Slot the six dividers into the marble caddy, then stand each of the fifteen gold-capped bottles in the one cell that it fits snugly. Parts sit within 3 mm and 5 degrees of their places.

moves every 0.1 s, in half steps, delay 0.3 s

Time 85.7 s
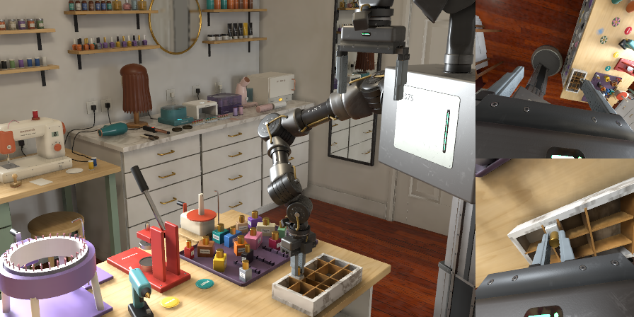C517 R543702616500600500578500562017e529598667 L560540496501600500426500568110e622472469

R501486498
R501466498
R500446500
R500438500e483462505
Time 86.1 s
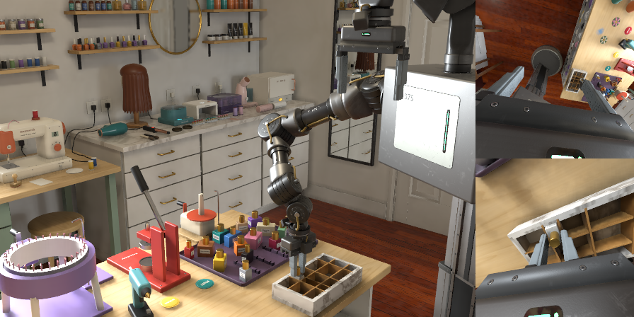C517 R544702616500600500578500562025e529598667 L560540496501600500426500568110e622472469

R498442509
R497456523
R492472548500500500515
R487486574
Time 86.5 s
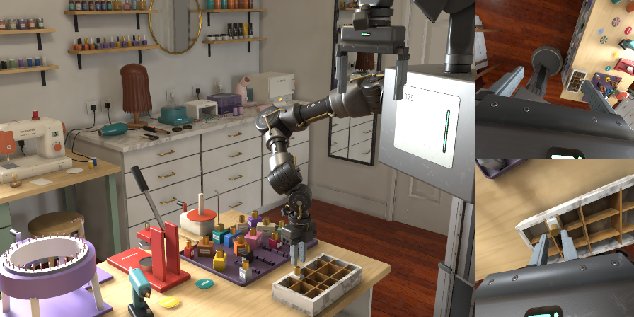C517 R543691615500600500578500562025e527593668 L560540496501600500426500568110e622472469

R485498596
R483508607
R482514609
R482516609500500500500
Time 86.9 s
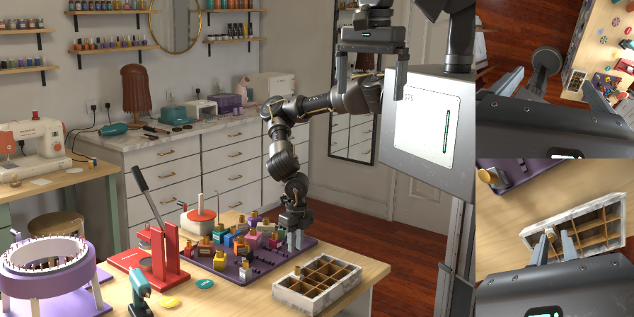C517 R542686627500600500578500562032e531586678 L560540496501600500426500568110e622472469

R481518610
R480520607
R481522610
R482522611
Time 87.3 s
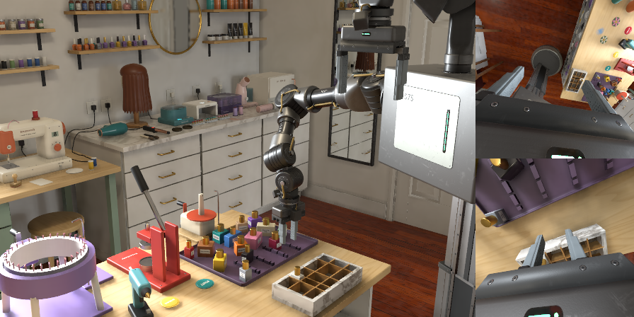C517 R538689649500600500578500562040e545579694 L561540496501600500426500568110e622472469

R483518607
R484516603
R485512586
R489508565
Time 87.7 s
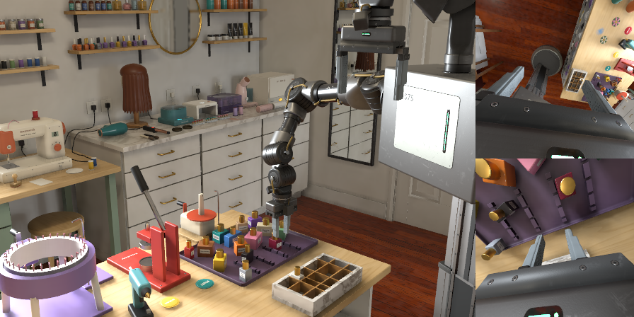C517 R534694672500600500578500562040e554574701 L560540496501600500426500568110e622472469

R493504538
hold
R500500503
hold
